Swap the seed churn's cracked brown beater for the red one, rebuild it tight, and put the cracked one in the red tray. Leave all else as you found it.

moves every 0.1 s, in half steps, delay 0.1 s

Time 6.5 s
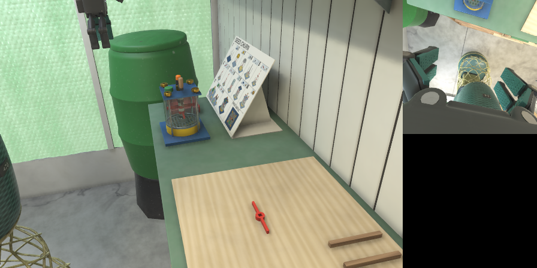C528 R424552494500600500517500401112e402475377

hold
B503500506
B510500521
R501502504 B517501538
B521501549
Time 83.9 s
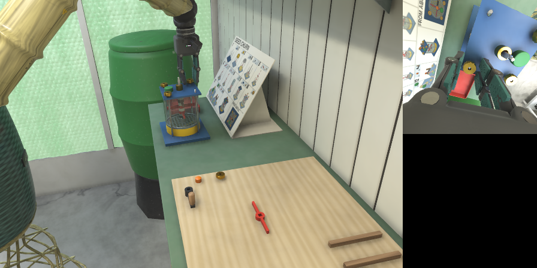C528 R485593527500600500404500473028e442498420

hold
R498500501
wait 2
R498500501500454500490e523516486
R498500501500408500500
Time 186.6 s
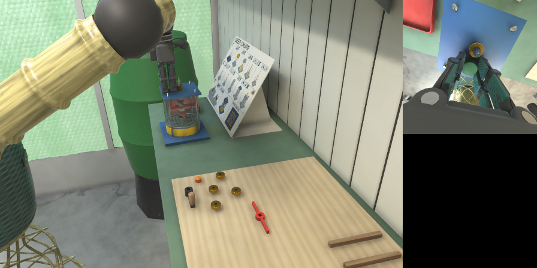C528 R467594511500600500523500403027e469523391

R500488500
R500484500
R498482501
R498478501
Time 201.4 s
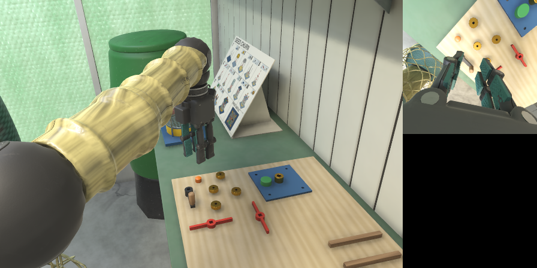C528 R492604422500600500569500427036e456547304

R480450604500464500500e536460589
R480450606500464500500e532462591
R480452604503464501500e528466592
R480450604502466499500e524468593
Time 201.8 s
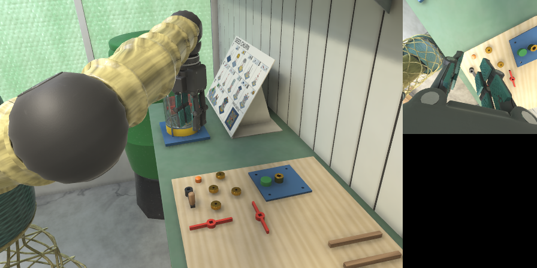C528 R488593444500600499586500449036e464538324

R480452604502466499500e523472594
R480454606500464500500e520474599
R481458607500464500500e517476602
R479468610502466499500e514482605
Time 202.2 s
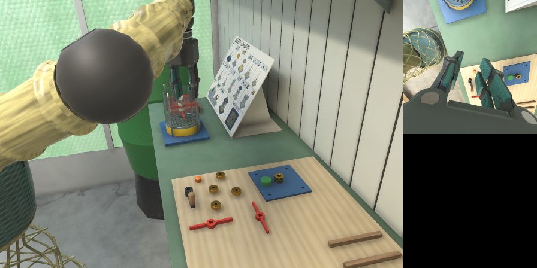C528 R484583467500600499596500473036e470532345

R478476613502466499500e512488606
R478486613502464499500e510494608
R478494613502464499500e507498609
R479500610500466500500e504504606
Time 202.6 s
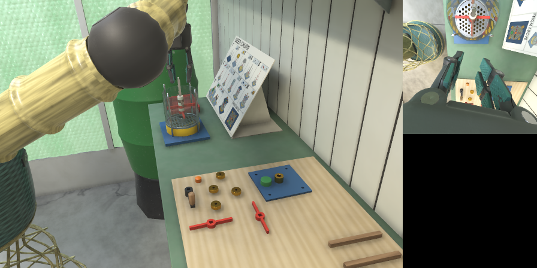C528 R480578491500600500600500499036e472529368

R482500599502470499500e500506597
R486500578502476499500e497506575
R490502552502484499500e497506549
R494508527502490499500e500506525
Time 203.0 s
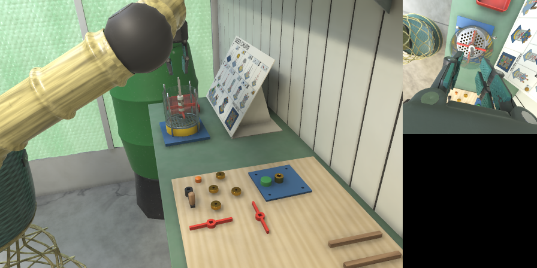C528 R476578510499600499598501520036e473529389

R499508509e503506508
R501506502
hold
hold
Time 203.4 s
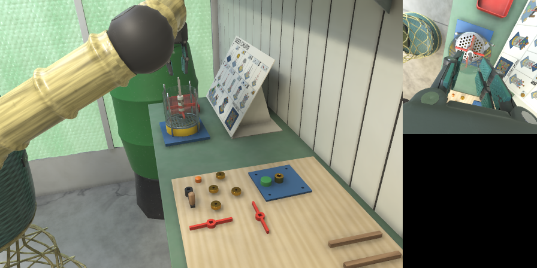C528 R476579513500600500597500523036e473531393

hold
R500512500
R500530500499498498500
R500550500e510520499
R500560500500500500500e514528498
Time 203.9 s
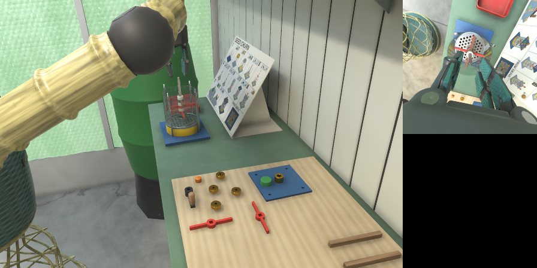C528 R476582513500600500597500523036e473531393

R500566500e514530498
R500564500e512530498
R498554501e510524499
R500542500e508520499
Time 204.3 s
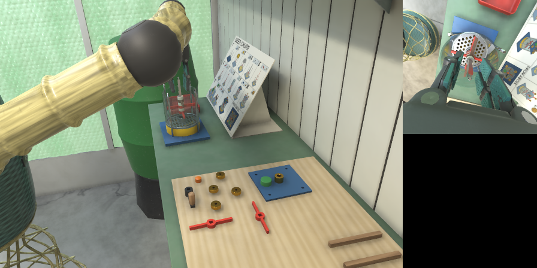C528 R476596513500600500597500523036e476538392

R499526498
R500514500
R498506501
R498502501
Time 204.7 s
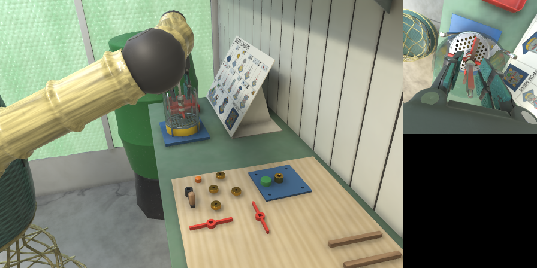C528 R476603513500600500597500523036e477540392

hold
R500498500500500500464
hold
hold
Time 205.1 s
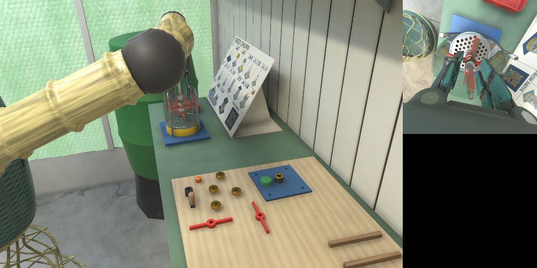C528 R476603513500600500597500523024e477540392

R500500500
hold
hold
hold
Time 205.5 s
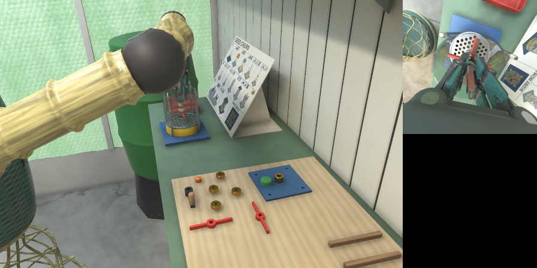C528 R476603513500600500597500523015e477540392

R500482500
R500460500
R498428501e489472497
R498406501e485466501
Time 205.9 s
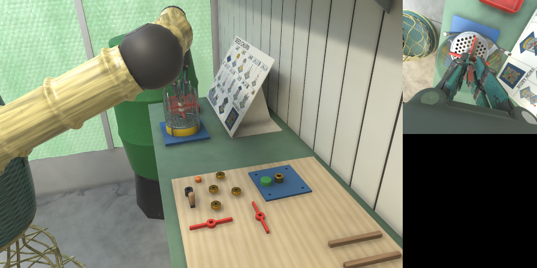C528 R476594513500600500597500523015e476537392

R499408498e484462501
R501422489e485466494
R506452466e494480470
R512478439e502492442
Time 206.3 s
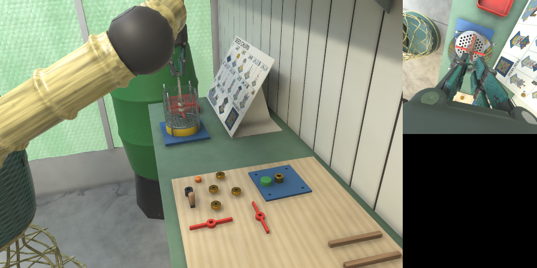C528 R477578510500600500597500523015e473530389

R517494412e505502414
R520500394e504508398
R520506388e502512392
R520514388e500518392
